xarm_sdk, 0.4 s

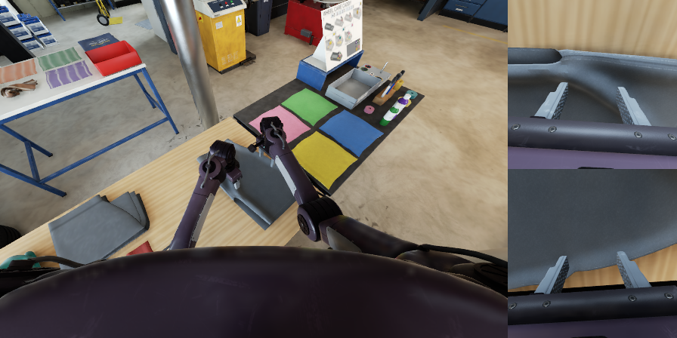R 590 -61 859, -1 0 -100, 75 66 -1, 67. L 474 97 864, 2 -2 -100, 73 69 0, 67. Base. Head 0 58. Camera 125 1 1521, 53 0 -85, 0 -100 0
right.set_servo_cartesian([590.3, -61.2, 859.1, -179.7, -0.1, 131.6])
right.set_gripper_position(517)
left.set_servo_cartesian([474.5, 97.5, 864.1, 180.0, 1.9, 133.4])
left.set_gripper_position(515)
base.move(0.0, 0.0, 0.0)
head.move(0.1, 57.9)

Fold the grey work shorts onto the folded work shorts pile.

right.set_servo_cartesian([596.0, -54.1, 837.5, -179.8, -0.1, 131.6])
left.set_servo_cartesian([462.8, 96.8, 838.9, 180.1, 0.1, 131.3])
